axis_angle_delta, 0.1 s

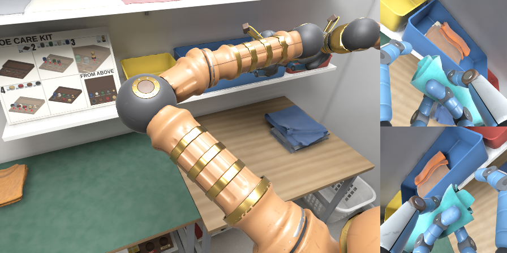R 754 -111 556, 85 3 -53, -53 1 -85, 12, tips 0 -15 181, 90 0 179, -1 17 182, 23 -1 137. L 759 30 557, 84 -7 -53, 53 -2 85, 16, tips 0 14 181, 90 0 179, 0 -21 184, 24 0 136. Base. Camera 69 512 920, 72 -27 -64, -35 -94 1

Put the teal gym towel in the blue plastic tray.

right position: 0.5 0.0 -0.3; rotation: 0.07 1.00 0.01 0.1; gripper: 0.0; thumb: 0.0 0.9 -0.5; index: 0.0 0.0 0.0; middle: 0.1 -1.3 -0.6; ring: 0.0 0.1 0.1
left position: 0.5 0.0 -0.3; rotation: -0.15 0.98 -0.15 0.2; gripper: 0.1; thumb: 0.0 -0.9 -0.5; index: 0.0 0.0 0.0; middle: 0.0 1.4 -0.6; ring: -0.1 0.0 0.2
base: 2.8 0.0 0.0
